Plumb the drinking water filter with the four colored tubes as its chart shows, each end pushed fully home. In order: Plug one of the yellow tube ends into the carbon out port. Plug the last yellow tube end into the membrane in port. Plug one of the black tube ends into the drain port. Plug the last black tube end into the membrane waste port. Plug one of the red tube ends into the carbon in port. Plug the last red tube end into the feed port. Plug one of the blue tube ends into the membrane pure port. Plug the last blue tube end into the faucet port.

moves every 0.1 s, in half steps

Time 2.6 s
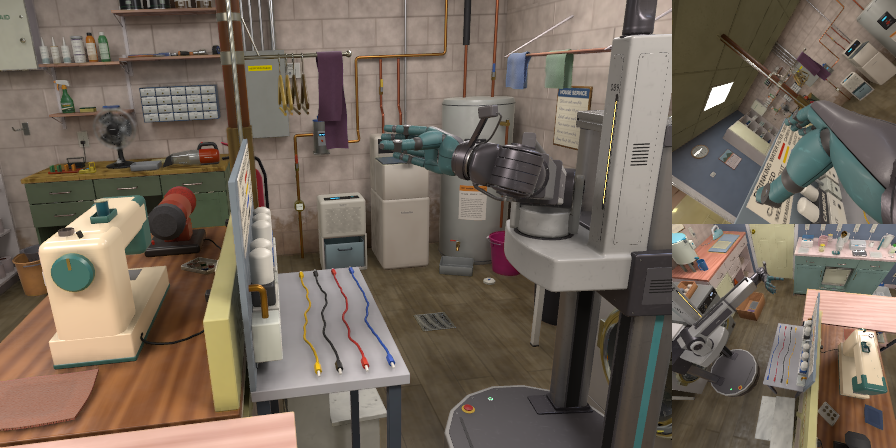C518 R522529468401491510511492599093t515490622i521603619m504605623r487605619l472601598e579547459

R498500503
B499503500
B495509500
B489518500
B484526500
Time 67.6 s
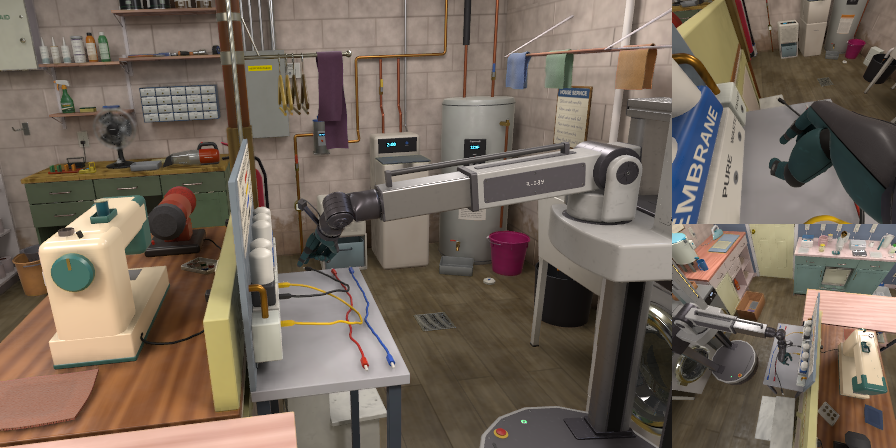C518 R472623561438578503531521593010t515527622i515568623m506536587r491532579l482532570e522578536

R504520607483534500500
R503522609484536502500
R504522607484536502500
R503524606484534502500
R503524606486534500500
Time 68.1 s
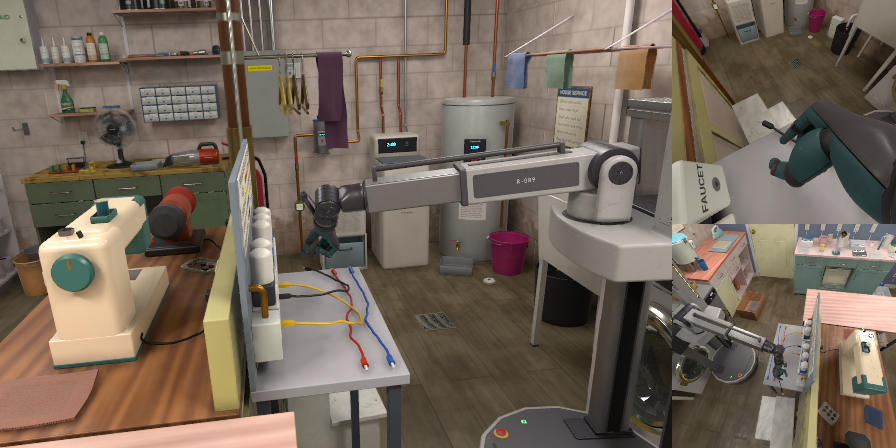C518 R473629592439579511559536572010t515527622i515568623m506536587r491532579l482532570e515580561

R504522604486534500500
R506516605484534502500
R507510597484532502500
R499526558490524500500
R492546516496514499500
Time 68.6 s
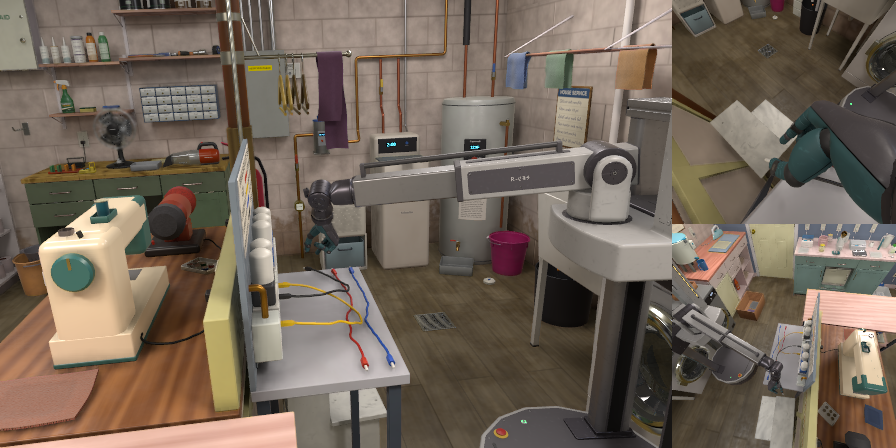C518 R474636614442580517575544549010t515527622i515568623m506536587r491532579l482532570e509582584

R488546492497506501500
R492532487
R496516492
hold
R498500499
hold
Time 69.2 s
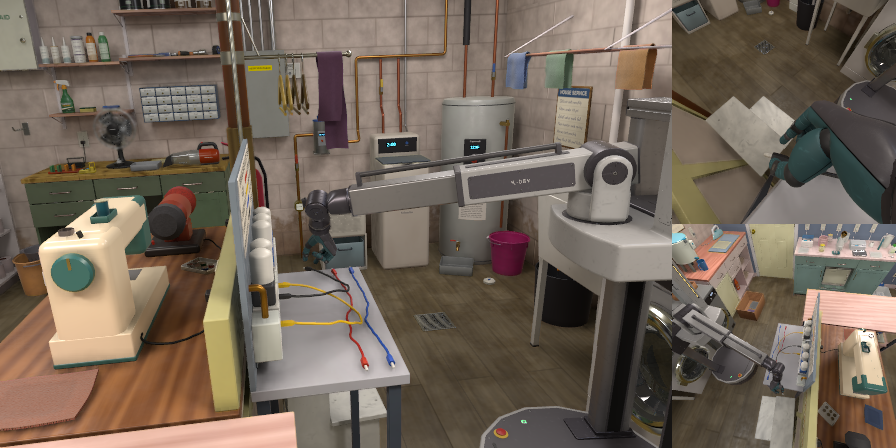C518 R472641612442580517576545547010t515527622i515568623m506536587r491532579l482532570e506588583

hold
hold
R498506496501500498500
R497514493
R494520491
R494522491501500498500
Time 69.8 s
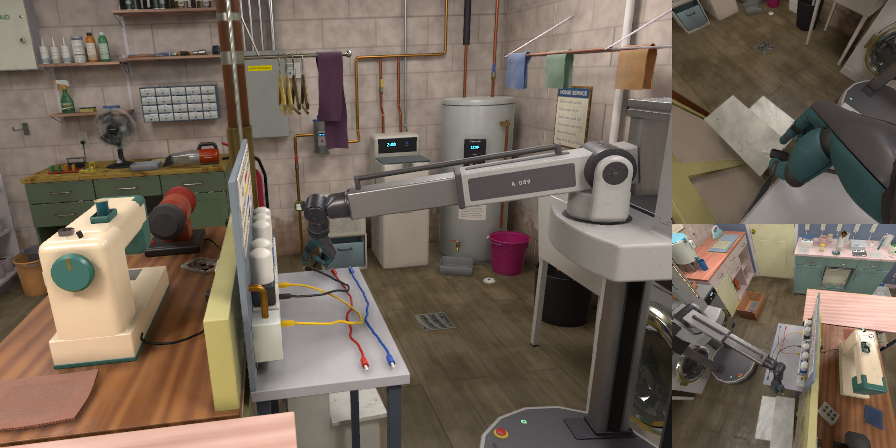C518 R472644611443580518576544548010t515527622i515568623m506536587r491532579l482532570e506590582

R494520491
R496516492t500502500i500498500
R498510496t500505500i501495499
R498506499t500505500i501495499
R498506499t500505500i500497500
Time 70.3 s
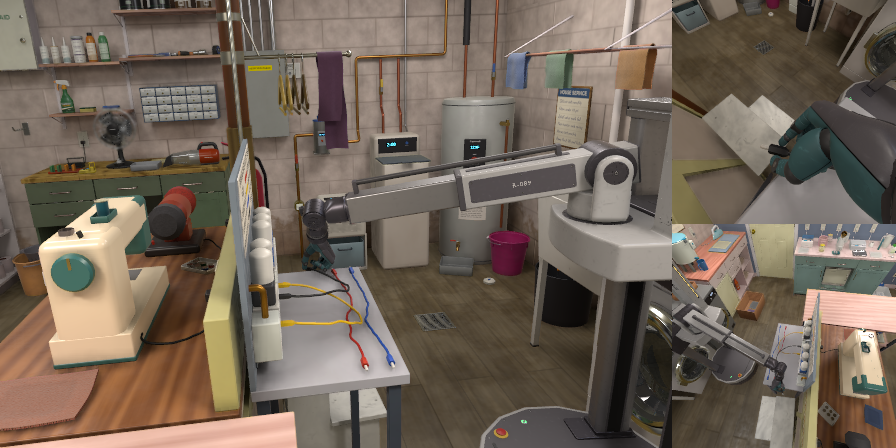C518 R471647609443581518576543548003t515531622i516563622m506536587r491531578l482532570e504593581

Rt500505500i500502501
Rt500504500i500502500
Rt500504500i500498500
Rt500504500i500498500
Rt500504500i499500500
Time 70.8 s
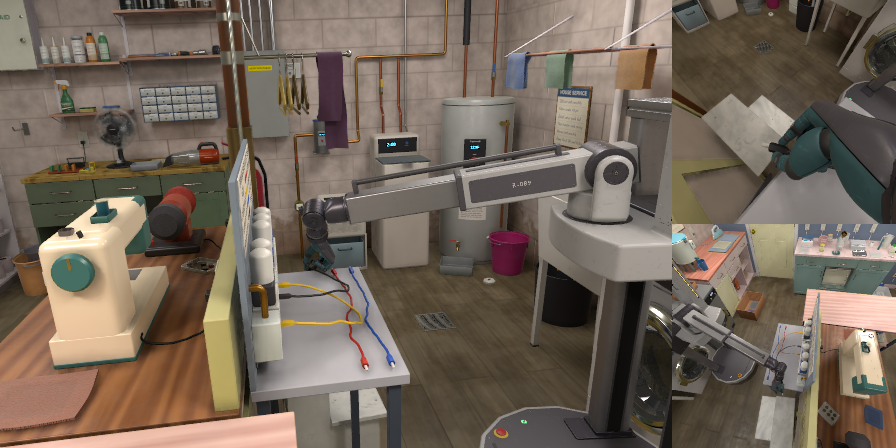C518 R471647609444581517577543548000t515537622i516563622m506536587r491531578l481532570e504593581

Rt500500499i500502500
Rt500505498i501495499m500499499r501500499l501501499
Rt501512495i502488497m501498496r501499496l502500497
Rt501516494i502483496l502499496
Rt502516493i502485496m500498496r500499496l502499496
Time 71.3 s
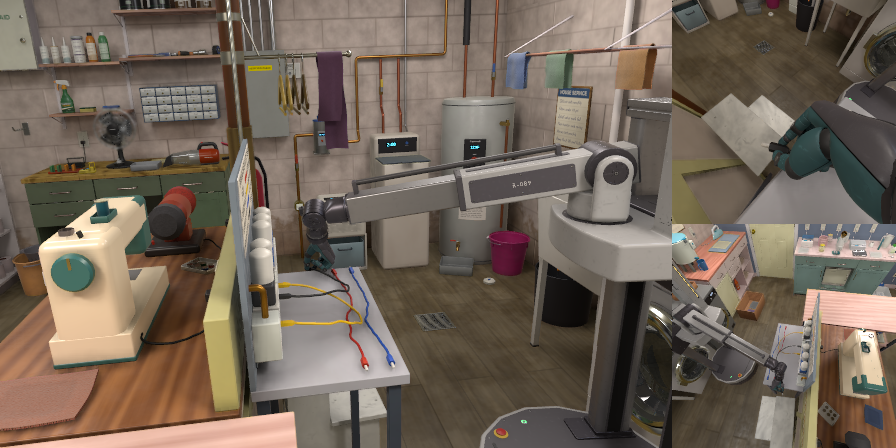C518 R471647609444581517577543548000t515539621i516562622m507535584r492530575l483531567e504593580

Rm500498496r500499496l502499496
Rm500498496r500499496l501499496
R497502501m500498496r500499496l501499496
R499496504m500499496r500499496l501500497
R502488508500500500500t501513495i502488497m500499496r500499496l501500497
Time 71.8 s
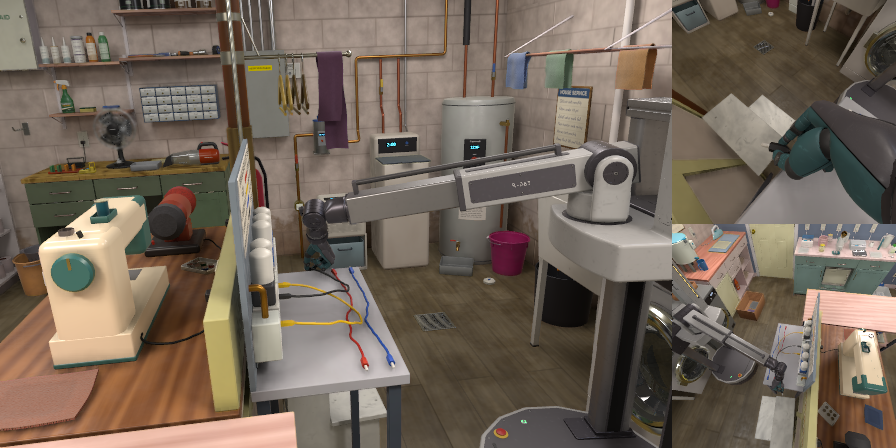C518 R471647610443580518576543548000t516539621i516562622m506533579r492528570l484530560e504593581

R507478512t500508497i501493498m500499496r500499496
R507472514t500506498i501495499m501499496r500500496l500501499
R507476512m501499496
R504484508t501506498m500500496
R501490506i501493499r500501498
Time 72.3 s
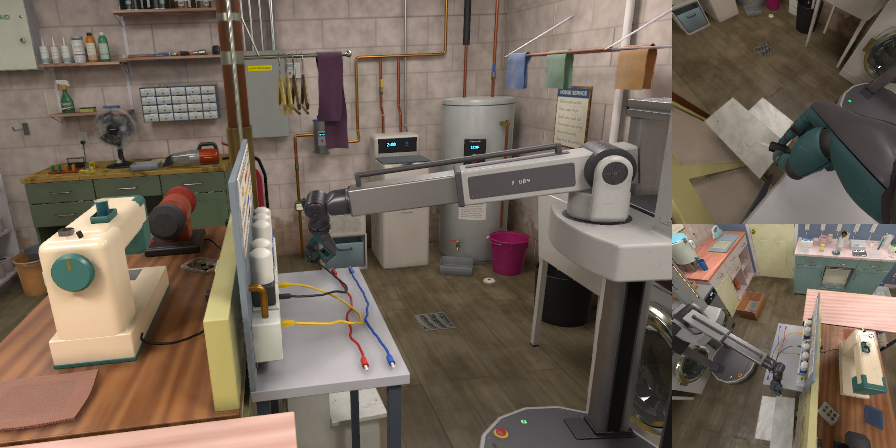C518 R473642612443581518576543548000t515539621i516563622m507532574r492528566l483531558e506588583

hold
hold
hold
R500488500502498501500
R500472500503494499500
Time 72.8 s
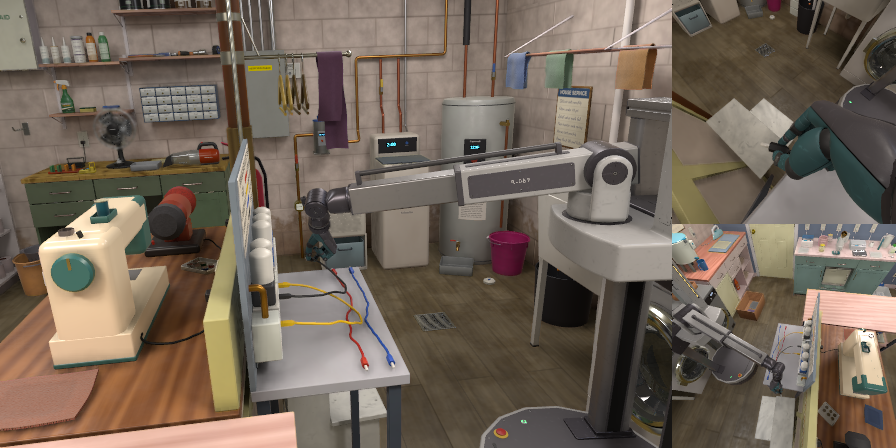C518 R473639613443580518576543549000t515539622i516562622m507533573r492529566l483531558e506587583

R500450500506486499500
R499434497510480500500
R500432490512476501500
R498442482514470500500
R498468472516466501500
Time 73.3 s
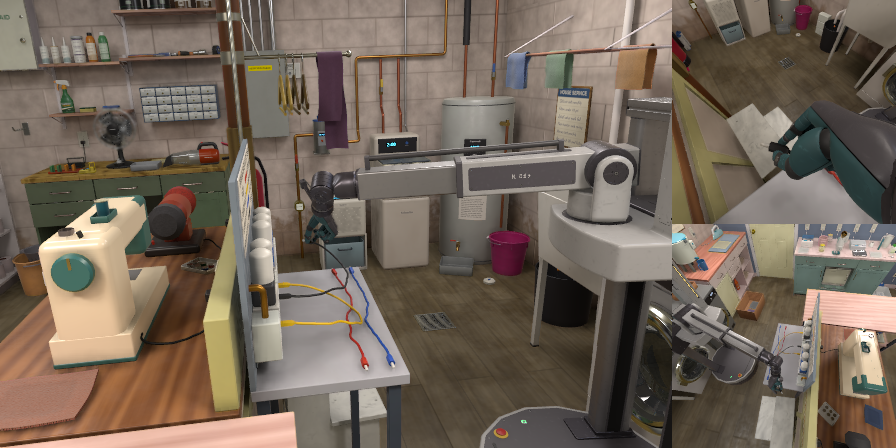C518 R473624609440579513563537569000t515539622i516562622m507533573r492529566l483531558e511575579

R497492462516466501500
R498506457516468501500
R496508456516468501500
R495508458516468501500
R494510455516466501500
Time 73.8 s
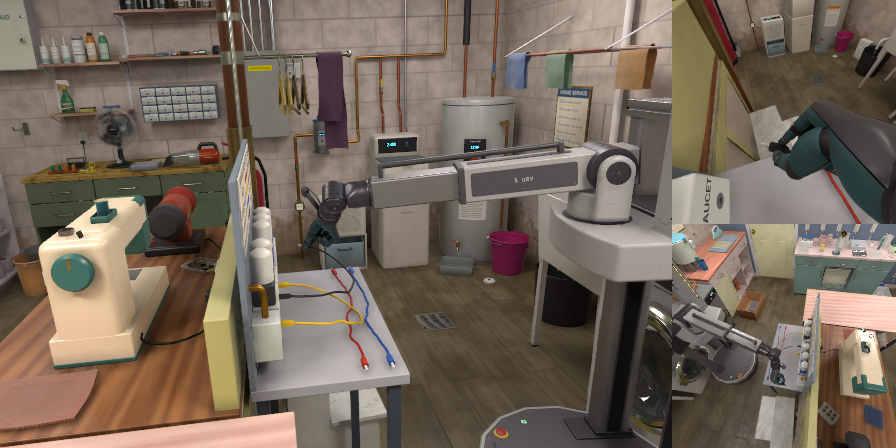C518 R471625598437577506538525589000t515539622i516562622m507533573r492529566l483531558e519579568

R494510455514466500500
R494506452514466500500
R492506451516466501500
R490506447516466501500t502507498i500495499
R487504445514468500500
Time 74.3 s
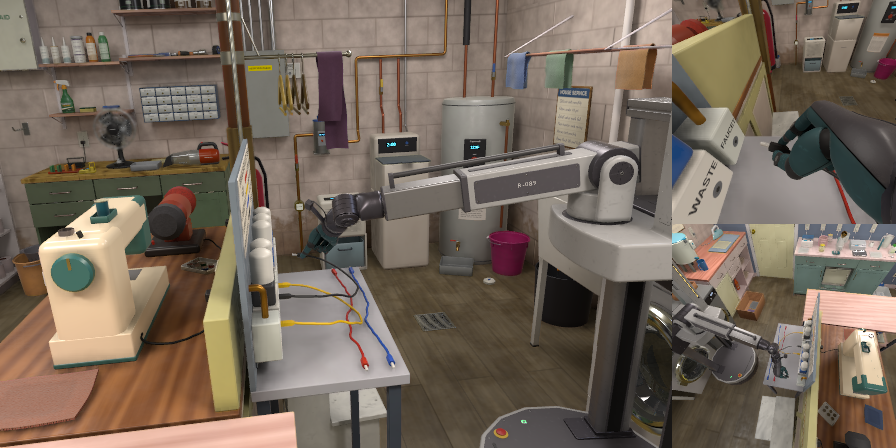C518 R469627583436577497508510599000t516538622i516562622m507533573r492529566l483531558e526584558

R487504445514468500500
R483506450512470501500
R478506458511476502500
R474504468507484500500
R476504479504490501500
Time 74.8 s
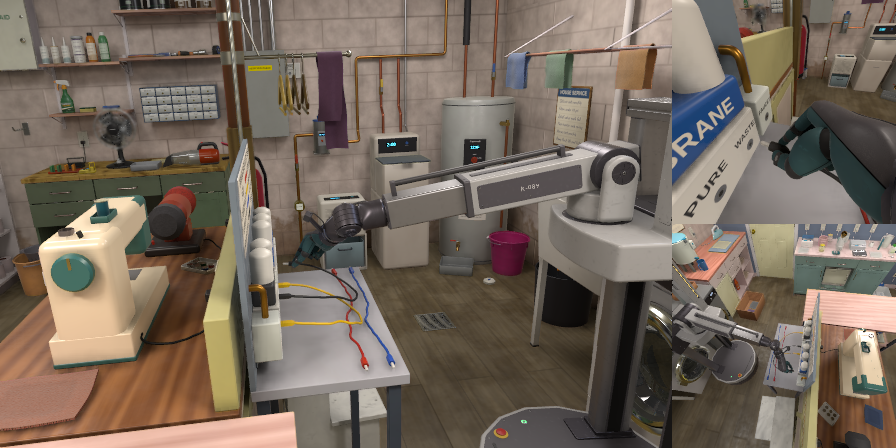C518 R464628572438578492487500599000t516538622i516562622m507533573r492529566l483531558e527588550

R484502492
R494500498
hold
hold
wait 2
R494500501500494493500
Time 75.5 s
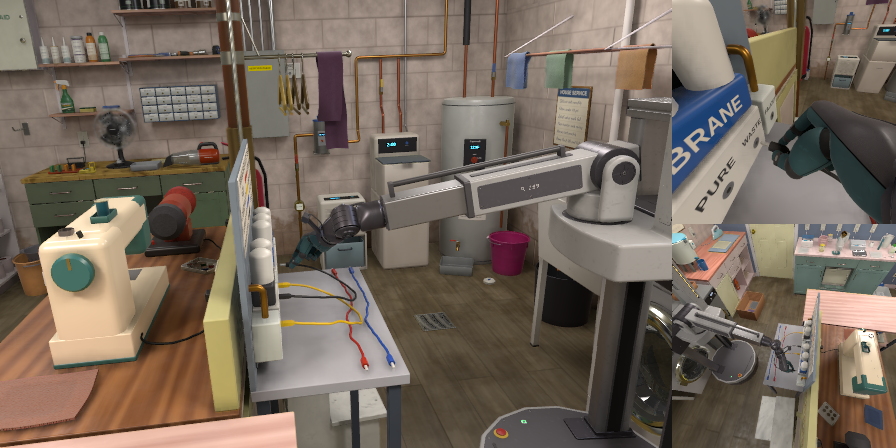C518 R462628571437577491486500599000t516538622i516562622m507533573r492529566l483531558e526588550

R490500500501492488500
R487500501501494491500
R486500500
R487500498
R488500499
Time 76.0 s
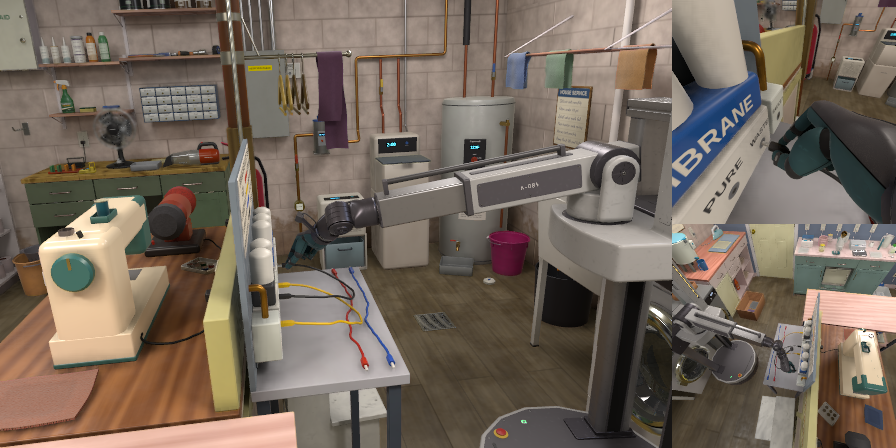C518 R460628570442581489482500598000t516538622i516562622m507533573r492529566l483531558e522587550

R490498500
R491500499t501508497i501494499
Rt502510496i501492498m500500499r500500497
Rt503512495i502490498m500500498l501500500
Rt503513495i502488497
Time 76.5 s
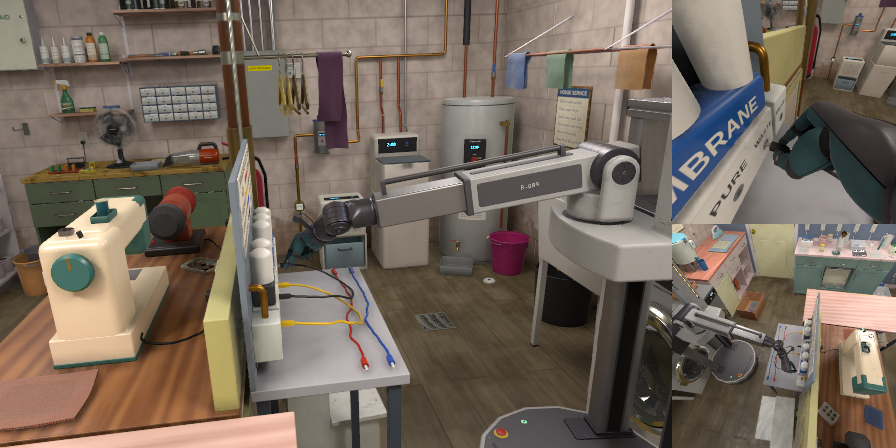C518 R458628570442581489482500598000t515539621i516563622m507533573r492529565l483531558e521586550

R497500501t503513494i502486496m500500498
Rt502514494i502484496
hold
Rt503514494
Rl500501500
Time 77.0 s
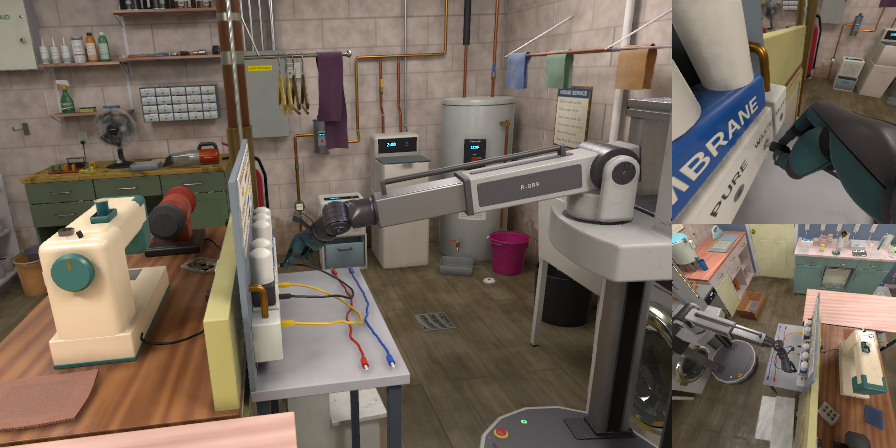C518 R458628570442581489482500598000t515540621i516562622m507533570r492529565l483531557e520586550

Rt503518492i503481495
R498500499500502500500t504528485i505472489l500500501
R498500499500504500500t505529483i506470488
R493502495t505531483i506468487l501500501
R489502495l501500500
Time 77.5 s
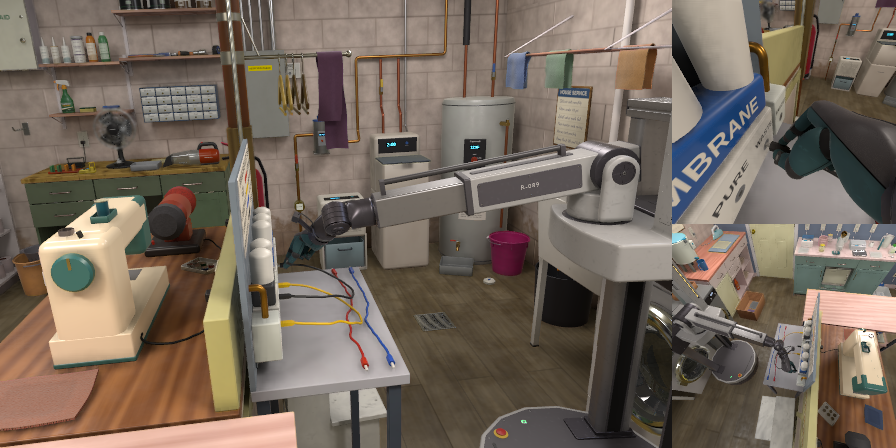C518 R458628570442581490484500599000t516540621i516562622m507533570r492529564l483531557e520587549

R486504493
R482504490
R481504489
R479504488
R482506488
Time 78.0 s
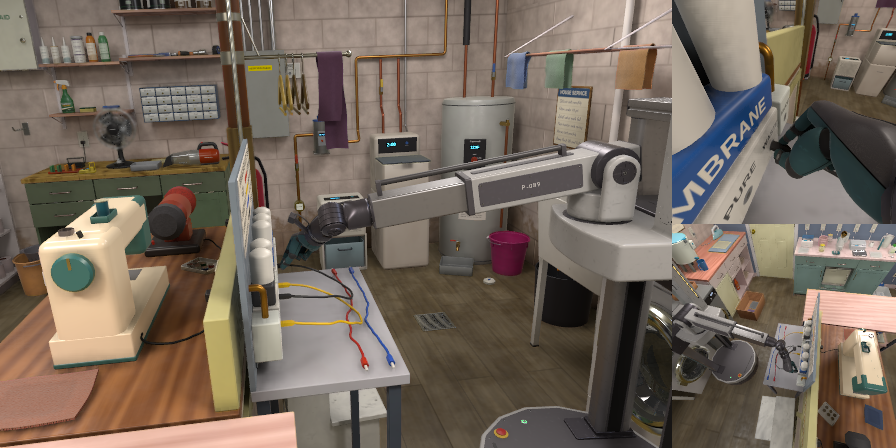C518 R456628569442581491485500599000t514542621i516563622m507533570r492529564l483531557e517587548

R482506488
R481506489499498502500
R483506493
R491506496
R498504499
